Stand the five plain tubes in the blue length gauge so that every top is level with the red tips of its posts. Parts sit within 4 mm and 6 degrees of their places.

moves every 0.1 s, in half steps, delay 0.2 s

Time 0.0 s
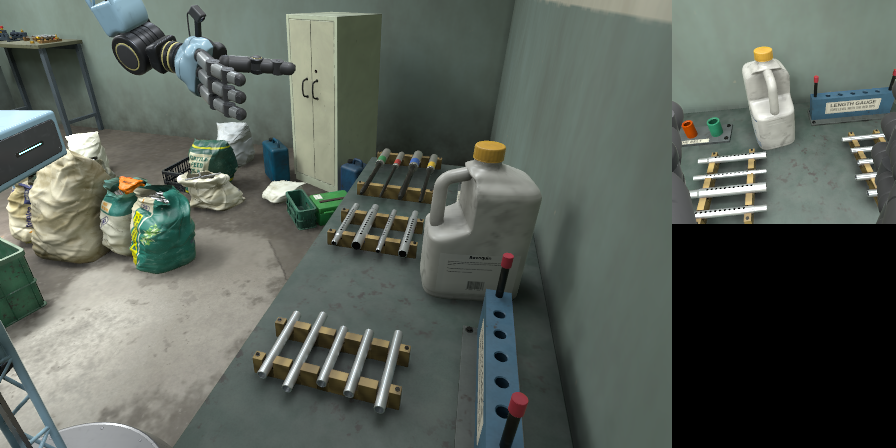C529 R465536452592516464462511408152t500408676i530590678m500590678r470590678e364420448

hold
Ri500503499r500503499
Ri500513494r500513494
Ri500520490r500520490
Ri500527483r500527483
Ri500521485r500521485
Ri500514489r500514489
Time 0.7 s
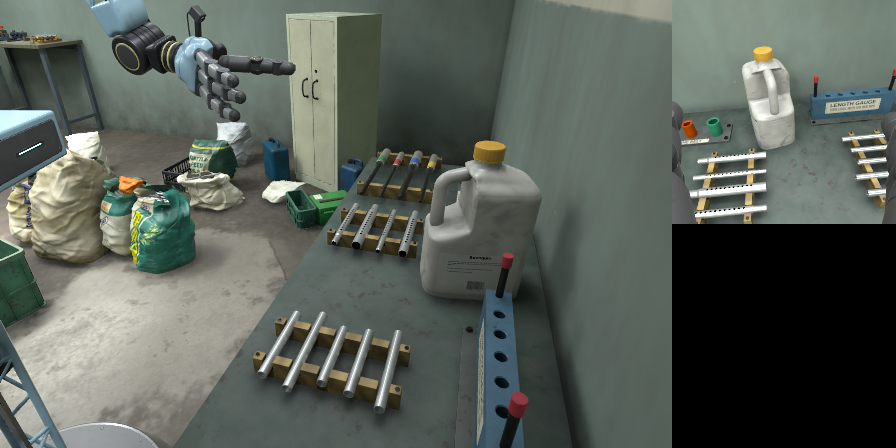C529 R465536452592516464462511408152t500407676i530610668m500590678r470610668e364420448

Ri500507494r500507494
hold
hold
R504502493501500502500
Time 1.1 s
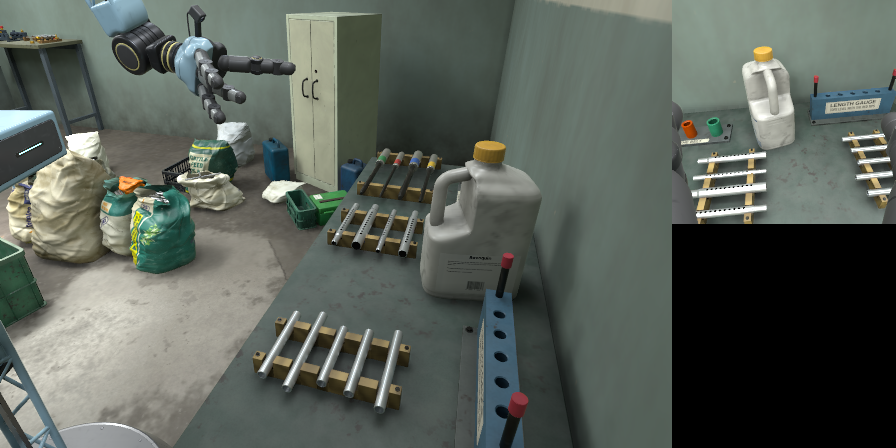C529 R465536452592516464462511408152t500407676i530624657m500590678r470624657e364420448

R510504482501500504500
R523508464502500509500
R535514447505500515500
R546520426507498522500
R553524412508498527500
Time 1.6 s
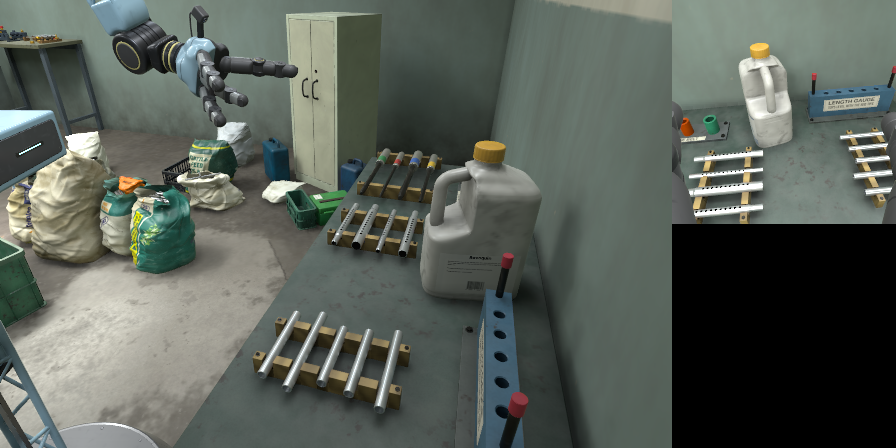C529 R468538447591521464461511408152t500407676i530624657m500590678r470624657e367417444

R557526404510498529500
R559528403510498529500
R559528403510498529500
R561526403510500529500
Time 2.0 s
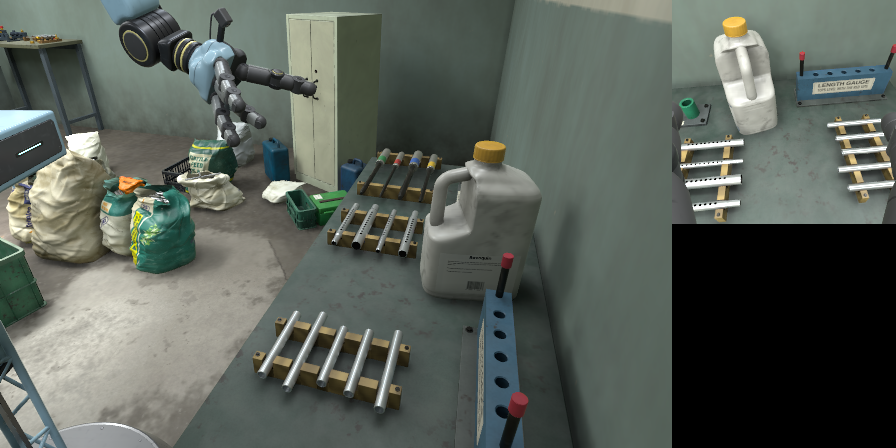C529 R480544429586539467461509409152t500407676i530624657m500590678r470624657e376411431

R561526405510500529500
R561526405510498529500
R561526405510498529500
R561526403510498529500
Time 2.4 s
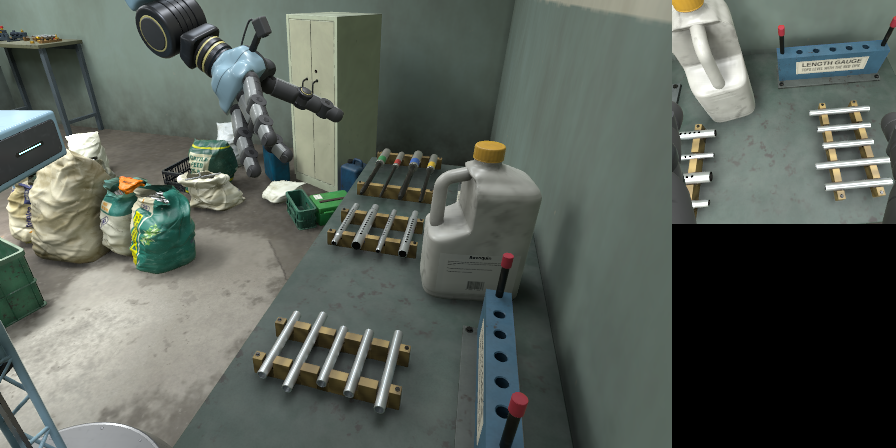C529 R492550409577557470460507409152t500407676i530624657m500590678r470624657e386408418

R561526405510498527500e551508465
R561526403510498527500e557514474
R561526405510498529500e563522486
R563526406510498529500e568534497
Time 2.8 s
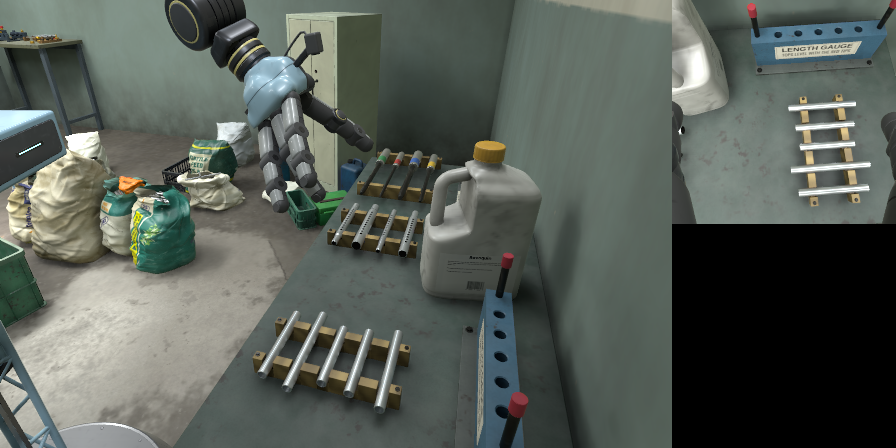C529 R504556389564573476460505409152t500407676i530624657m500590678r470624657e397410411

R563528406510498527500e576546509
R563528406508500527500e584556509
R563526406508500527500e593562499
R562528401508498528500e597568488
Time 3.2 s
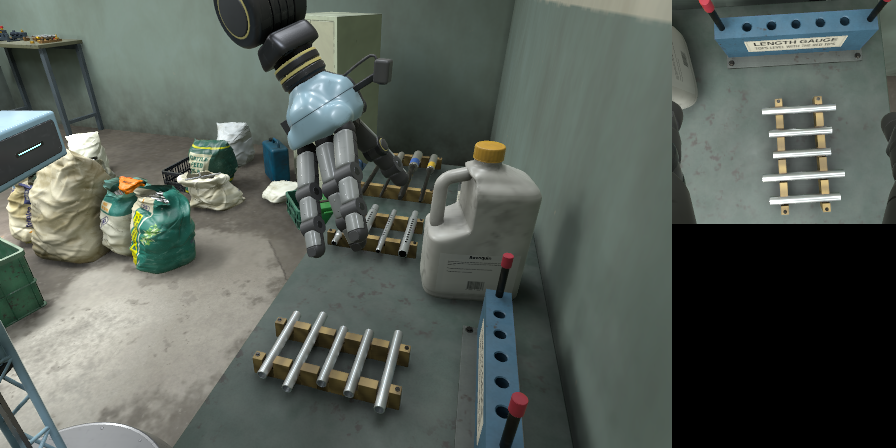C529 R517562369548586482460503408152t500407676i530624657m500590678r470624657e413418411

R558526409509498525500
R551524421507500522500
R540518442507500516500
R527512461504498511500
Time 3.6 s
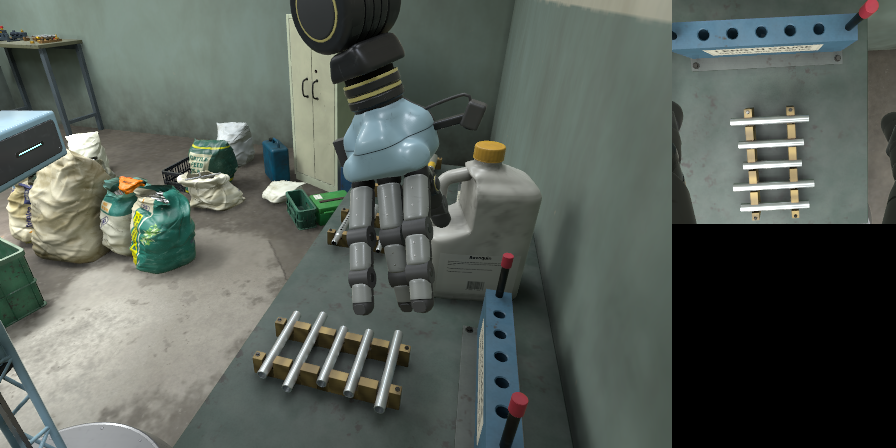C529 R529568350531594487460501408152t500407676i530624657m500590678r470624657e432432408

R513506478
R504502493501500502500
hold
hold
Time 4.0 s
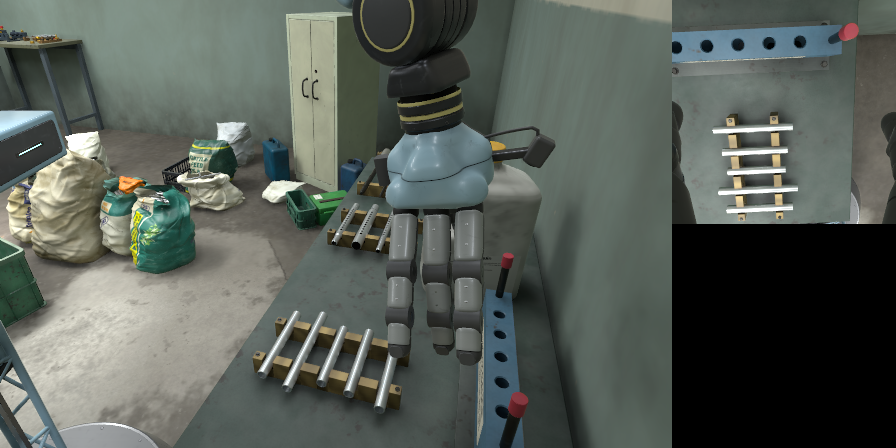C529 R533571342524597490461500408152t500407676i530624657m500590678r470624657e439437404

R501500502499500498500
R506500510t500504500m500496500
R512502521497500495500t500507500m500493500
R524508538496500489500t500510500m500491500
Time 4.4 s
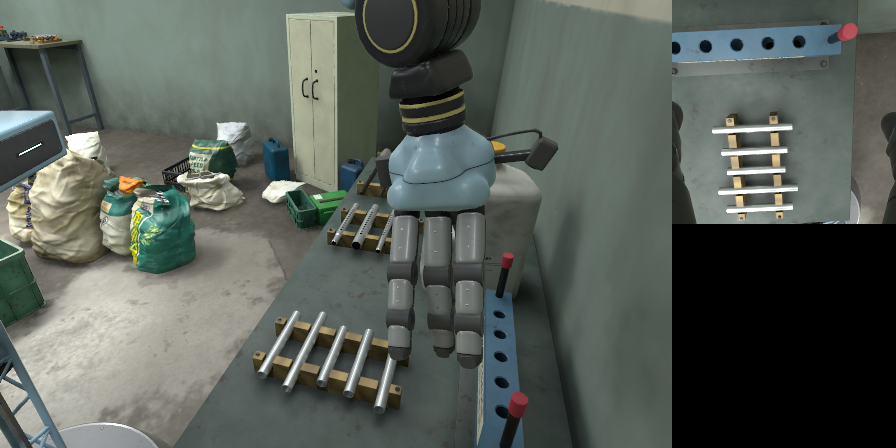C529 R534571342524596490460500408152t500408676i530624657m500590678r470624657e438438405

R534512555493500484500t500510500m500490500
R545516572492498480500t500509499m500490499
R551520582490498479500t500508499m500491499
R548518577490500479500t500507500m500497500
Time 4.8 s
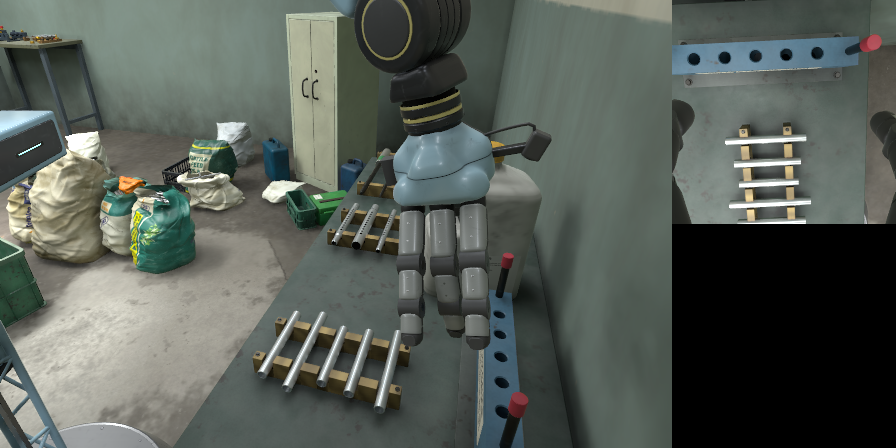C529 R540572351532594486461500408135t500419677i530624657m500578679r470624657e437439411

R540516567492500482500t500500501m500496501
R530510548493500484500t500507502i500496504m500480501r500496504
R518506529t500498500i500501500m500499500r500501500
R509502514499500496500t500502499
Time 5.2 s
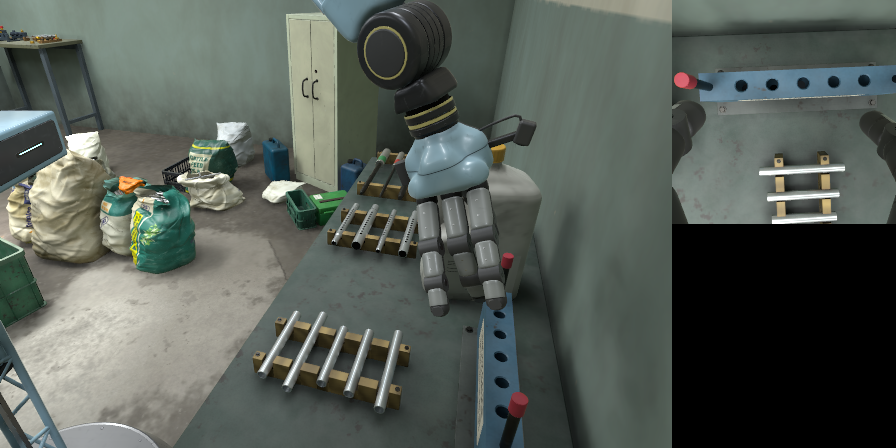C529 R549576366544588481461500408123t500424677i530624657m500570679r470624657e437444420

Rt500501499m500509499
Rt500502499m500504499
hold
R500500500500498500500t500503500i500501499m500499500r500501499
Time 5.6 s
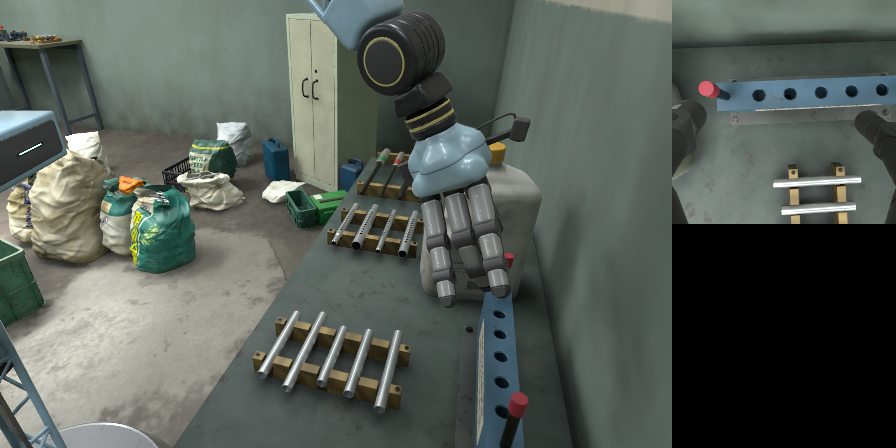C529 R551576369546586480461500408119t500427676i530624658m500569678r470624658e436444422

R496500499498494500500t500506500m500495500
R492500498496490501500t500509500m500491500
R484500500493480504500t500510500m500489500
R479500503490470506500t500508500m500489500
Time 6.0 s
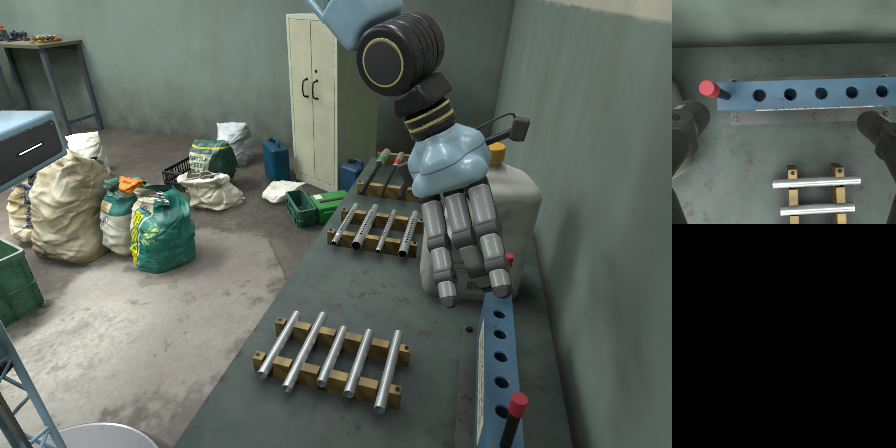C529 R551576369547586481464499407113t500431676i530623658m500567678r470623659e436443420

R473500500490466508500t500506500m500489500
R469500499490464508500t500505500m500489500
R467500503488464507500t500506500m500489500
R464500504488464507500t500508500m500488500
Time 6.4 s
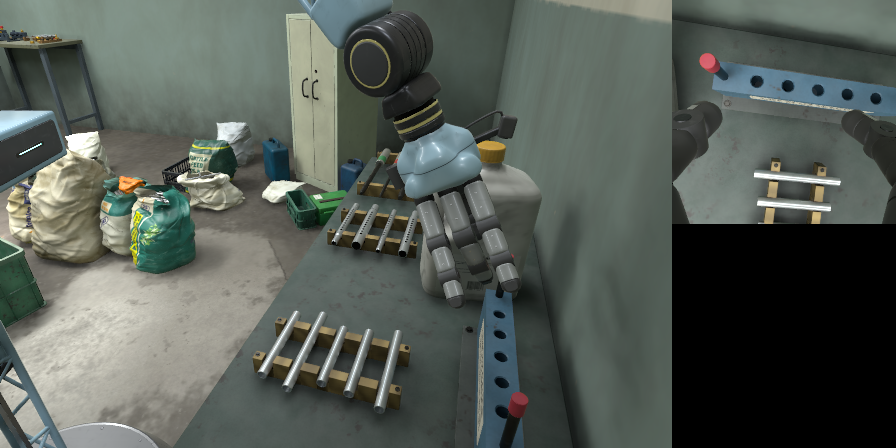C529 R546576369547587484484491402091t500440676i530623659m500554678r470623659e435436410

R458504503488464507500t500508500m500488500
R456508502486464507500t500508500m500488500
R454514502486464507500t500509500m500488500
R452520505486464507500t500511500m500488500
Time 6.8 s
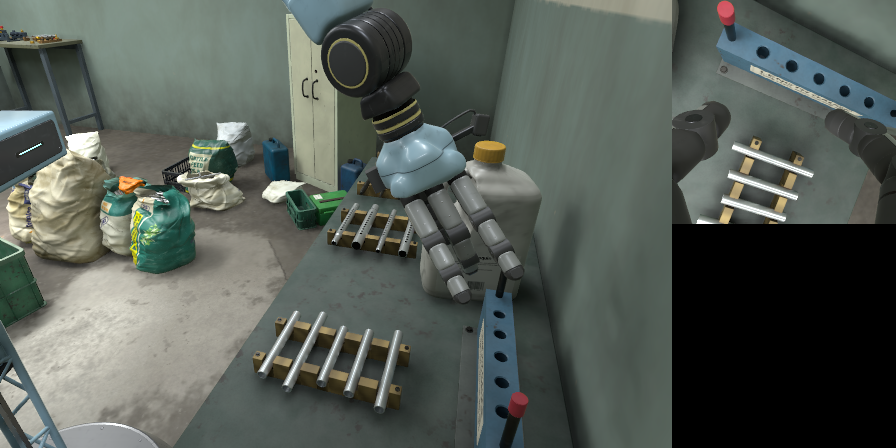C529 R539577370546588488511481402069t500447676i530623659m500540678r470623659e432429401

R448524504484464507500t500512500m500489500
R442528503484464507500t500512500m500495500
R437532506484466507500t500512500m500496500
R433536505482466506500t500512499
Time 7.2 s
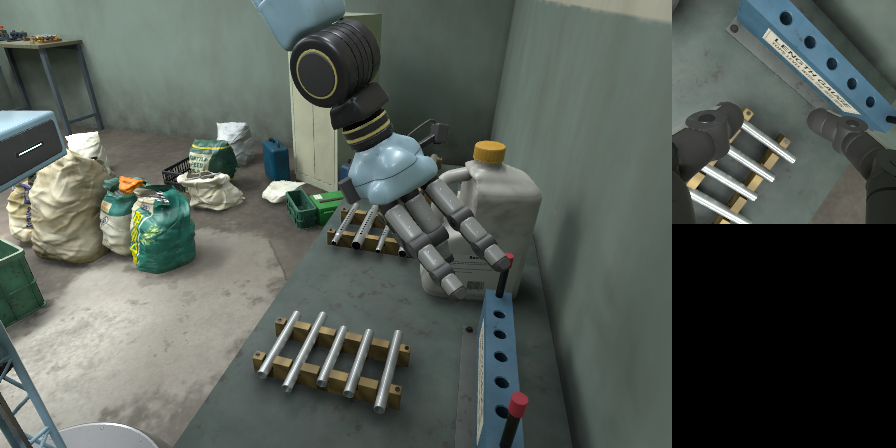C529 R528581371545589490537471412044t500459676i530623659m500526678r470623659e430426392

R429542506480466508500t500503499m500496499
R422546507480468508500t500510497i500499501m500482494r500499501
R418552508478470507500t500503500i500502498m500499500r500502498
R412554506478472507500t500504501
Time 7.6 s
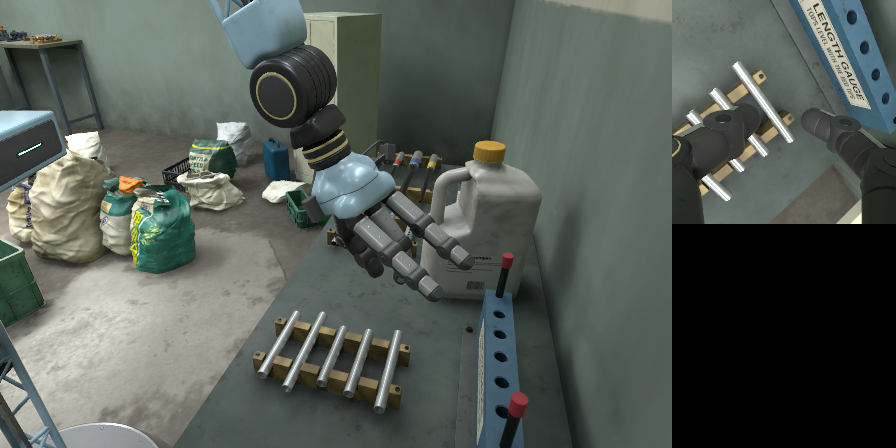C529 R514589372544589488558462428030t500469676i530623659m500522677r470623659e430425390

R410558508475474509500t500500501i500502498m500504502r500502498
R408562507473476510500t500502500i500503497m500504501r500503497
R411562510473480510500e512548599
R415560511473486512500e507554612
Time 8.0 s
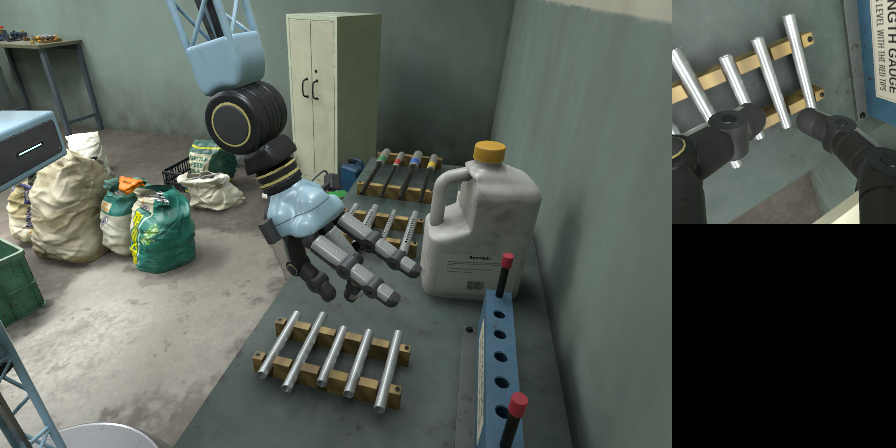C529 R496601374542589482573455448023t500473676i530622659m500520677r470622659e433430401

R424552507473490512500t500501500e496560624
R433546507475492513500
R445538506476494513500
R460528505481496510500e468556614
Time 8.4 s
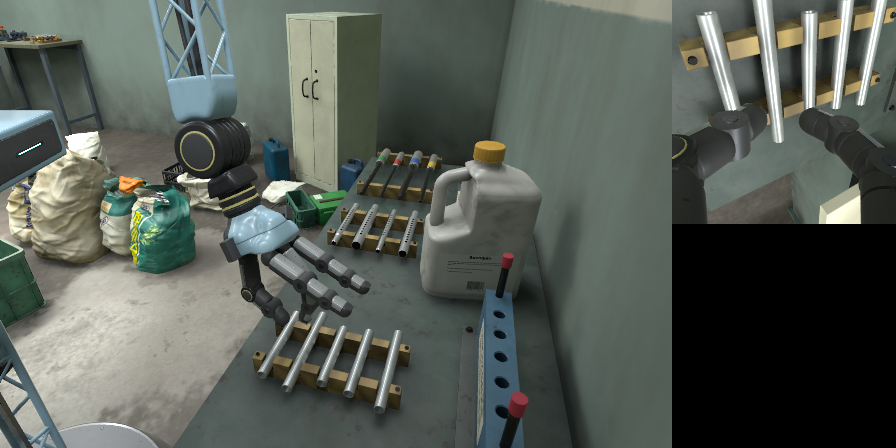C529 R479613376537588470582454465024t500475676i530622659m500522678r470622659e433442423

R477516503488498507500e470544587
R489506502e480524551
R496502499498500501500e491510521
Re497504505
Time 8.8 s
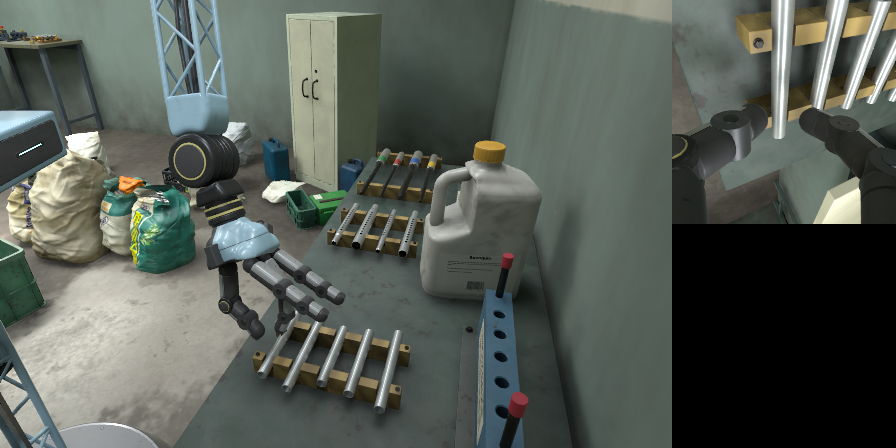C529 R471618377532586461586456473024t500475676i530622659m500522678r470622659e428450440

hold
R504504501
R509514504e506518512
R516524504e508530518
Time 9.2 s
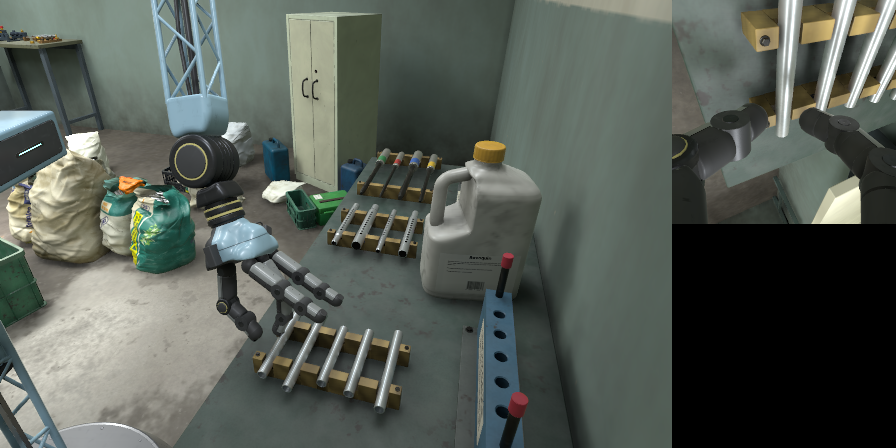C529 R471618377532586461586456473024t500475676i530622659m500522678r470622659e428451441

R519532505
R518534500
R515526497
R507516497t500502500i500502498m500498500r500502498
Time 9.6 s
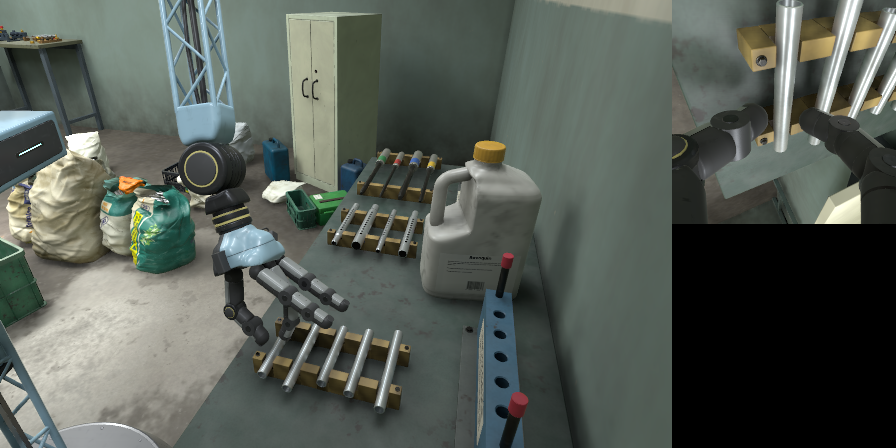C529 R474624378532586461586456473024t500475676i530622659m500522678r470622659e431458444

R500506498t500504500m500496500
Rt500504500m500496500
R501500496t500504500i500503497m500496500r500503497
R500500498t500501500
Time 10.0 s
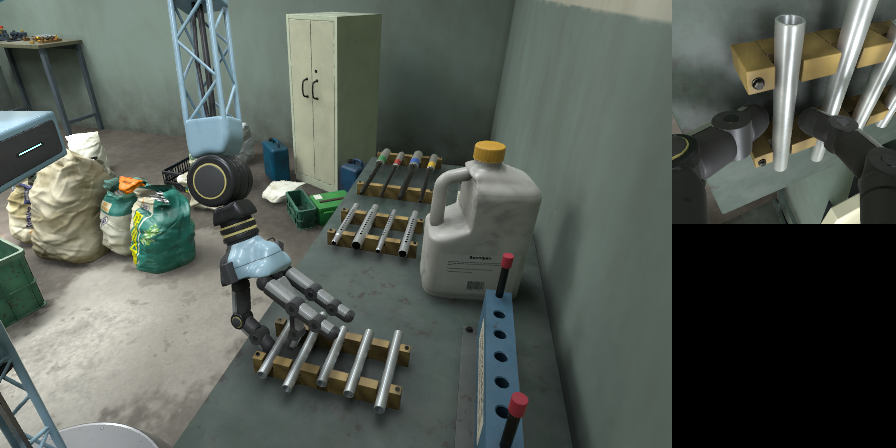C529 R476626377532586461586456473020t500477676i530621660m500520678r470621660e433459443

Rt500507498i500501499m500488496r500501499
Rt500513495i500498502m500480491r500498502
R501500502t500512495i500494505m500483492r500494505
R503500505i500492506m500485494r500492506
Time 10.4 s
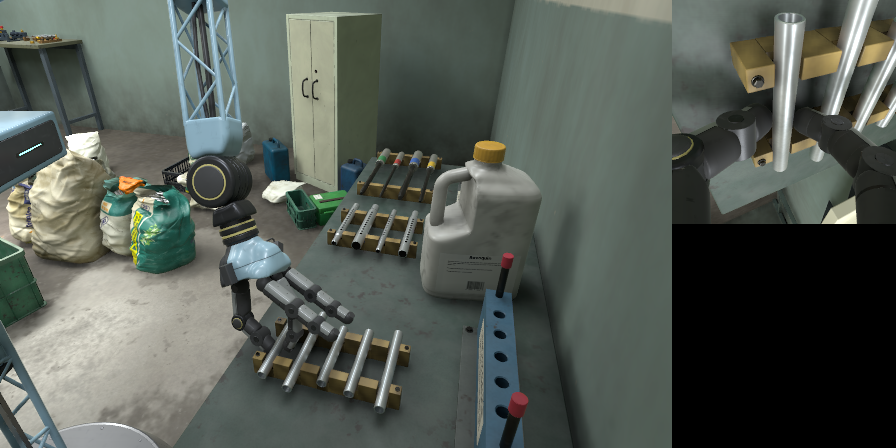C529 R476627377532586461586456473012t500480675i530620661m500515677r470620661e433459443

R502498509t500507498i500496503m500491497r500496503
R502498509t500501500i500503498m500498500r500503498
R501496506t500499500i500506495m500500499r500506495
R497492503t500499500m500500499
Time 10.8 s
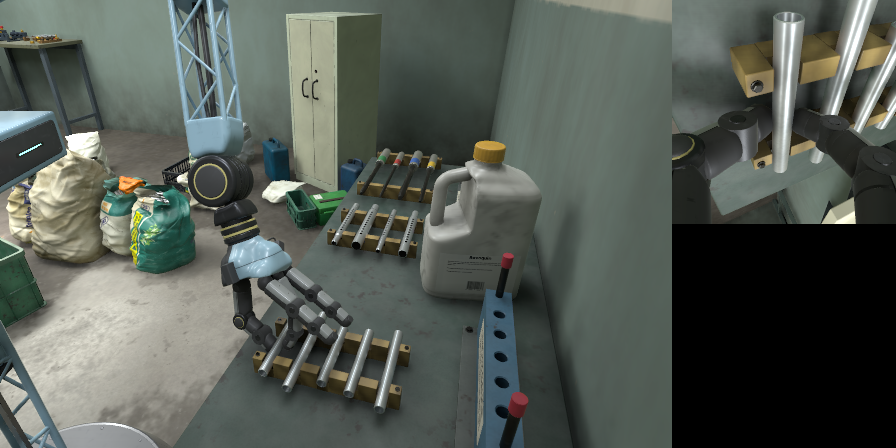C529 R476626378532586461586456473011t500481675i530613666m500515677r470613666e432460444

R491482502t500499500m500501500
R484464507500502502500t500499500m500501500
R481456512496502501500t500497500m500503500
R489470522491504502500i500507495m500505500r500506495
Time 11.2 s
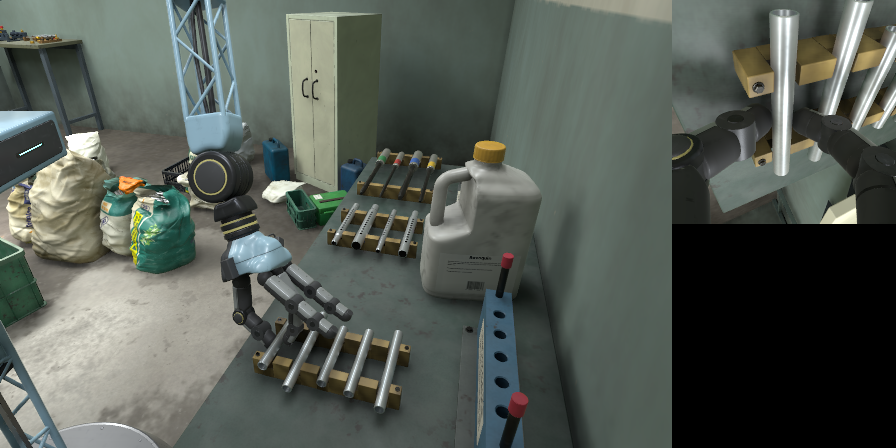C529 R475624379532586461586456473015t500479676i530615666m500516677r470615666e428456446

R501488529489506504500i500505496m500505501r500509493
R509496533489506504500i500506495r500509492
R507494530489506504500t500499500i500506495m500502501r500508493
R508496535487506503500r500505496
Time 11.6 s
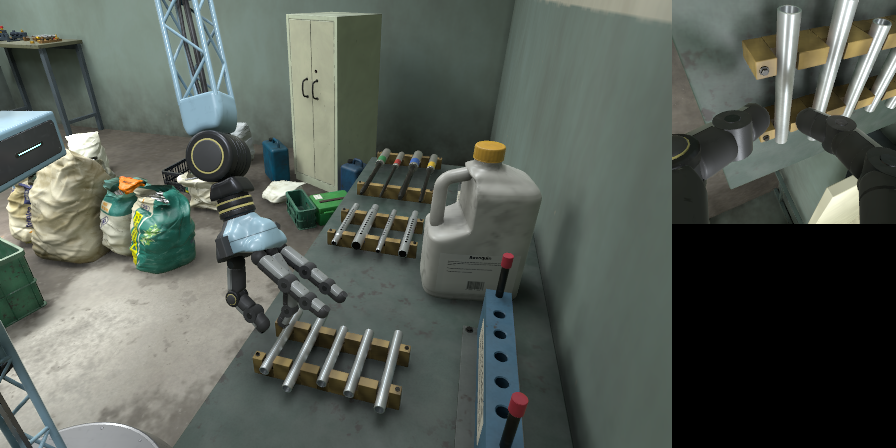C529 R474619383529585456586457472022t500476676i530619662m500521677r470618663e414461462

R515500542483508504500i500503497r500505496e402606603
R516502547480508506500m500501500e407612589
R516502545481508504500e423602568
R515506534485506503500i500504497r500502498e444588547
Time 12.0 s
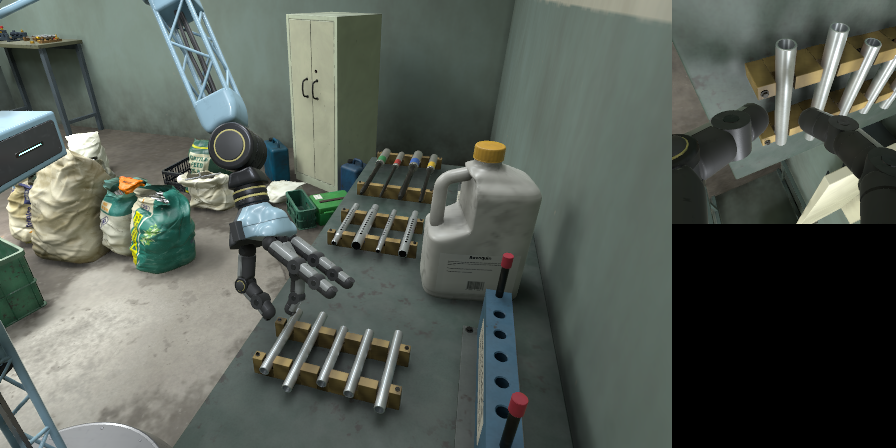C529 R476618391523581446586457472023t500475676i530623659m500522678r470623658e395480481

R513508525489506504500r500502498e462574532
R507506514493504503500i500503498e479546518
hold
hold
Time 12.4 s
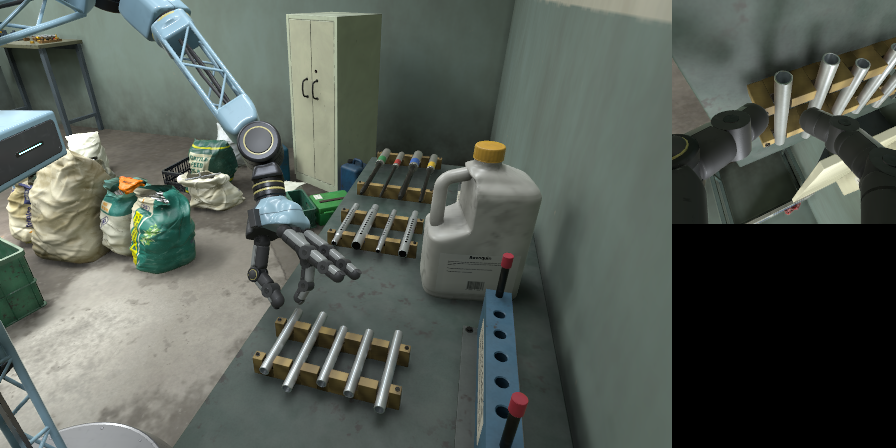C529 R478619398518576437586456472024t500475676i530625657m500523678r470623659e387495489

Rr500503497
R500502498
R503510495500498500500
R507520489
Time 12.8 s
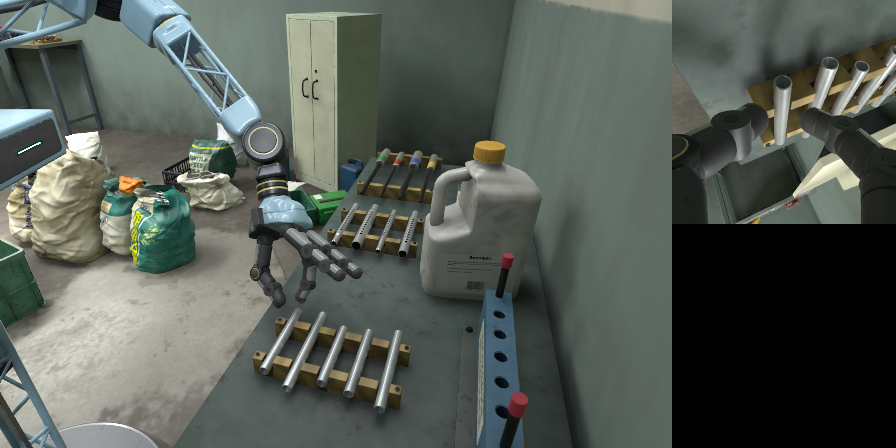C529 R479619398518575437586456472024t500475676i530624658m500523678r470623659e387495489

R511530486
R513534487
R511528490
R506518493t500501500m500498500r500502498
